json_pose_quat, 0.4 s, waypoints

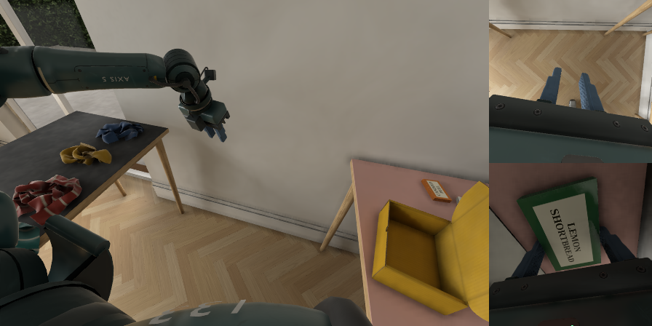R 100 -743 18, -13 -1 -99, -2 -100 1, 84. L 513 295 307, 40 -5 -91, -13 -99 0, 30. Base. Head 24 41. Camera 107 34 615, 69 30 -65, 40 -92 0
{"right": {"position": [0.100, -0.743, 0.018], "rotation": [0.006, 0.998, -0.013, -0.065], "gripper": 0.084}, "left": {"position": [0.513, 0.295, 0.307], "rotation": [0.014, 0.976, -0.065, 0.206], "gripper": 0.030}, "base": [0.000, 0.000, 0.000], "head": [0.411, 0.714]}

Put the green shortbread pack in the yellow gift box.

{"right": {"position": [0.106, -0.731, 0.175], "rotation": [0.005, 0.998, -0.017, -0.065], "gripper": 0.076}, "left": {"rotation": [0.013, 0.976, -0.065, 0.206]}}
